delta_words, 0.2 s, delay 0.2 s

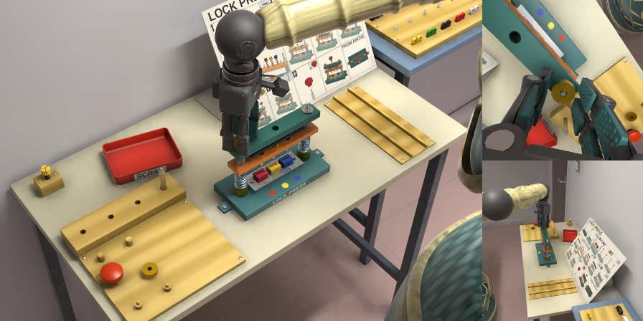R 0 940 995, 0 100 0, -35 0 -94, 37. Base. Camera 1117, 0 71 70, 100 0 0

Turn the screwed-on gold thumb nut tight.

R near 1 tipaway 0 close 17 B500500500
